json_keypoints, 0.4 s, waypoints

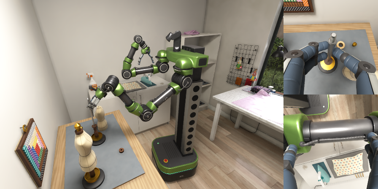R 251 -229 1283, 0 0 -100, 100 0 0, 126, tips 0 -75 146, 12 74 147, -12 74 147. L 763 282 1151, 70 6 -71, 8 -100 -1, 7, tips 0 12 145, 12 -12 146, -12 -13 146. Base. Camera 575 1137 1599, -17 -89 -43, -98 21 -5
{"right": {"points": [251.5, -228.5, 1403.1, 178.2, -228.7, 1283.2, 324.3, -228.7, 1282.9], "thumb": [0.0, -74.8, 145.6], "index": [11.5, 73.6, 146.7], "middle": [-11.5, 73.6, 146.7]}, "left": {"points": [679.6, 274.1, 1236.3, 764.5, 268.0, 1150.7, 762.3, 295.1, 1150.9], "thumb": [0.0, 12.0, 144.9], "index": [11.5, -11.7, 146.1], "middle": [-11.5, -13.0, 145.9]}, "base": [0.0, 0.0, 0.000]}

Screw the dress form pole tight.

{"right": {"points": [252.0, -229.3, 1402.8, 178.7, -229.4, 1282.9, 324.8, -229.4, 1282.7]}, "left": {"points": [714.7, 211.4, 1236.4, 778.2, 269.2, 1151.4, 755.4, 287.1, 1151.4], "thumb": [0.0, 12.4, 144.2], "index": [11.5, -13.8, 145.8], "middle": [-11.5, -13.4, 145.9]}, "base": [0.1, 0.2, 0.000]}
